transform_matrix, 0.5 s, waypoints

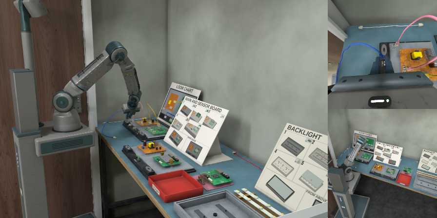R 512 146 909, 9 65 -76, 99 -11 2, 14. Base. Camera -391 -1655 1431, 54 81 -23, 83 -55 0
matrix: 0.071 0.993 0.090 0.512 0.754 -0.113 0.647 0.146 0.653 0.022 -0.757 0.909; gripper: 0.014
base: 0.000 0.000 0.000

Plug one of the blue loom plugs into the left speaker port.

matrix: 0.111 0.989 0.102 0.524 0.734 -0.151 0.662 0.141 0.670 0.001 -0.742 0.891; gripper: 0.000
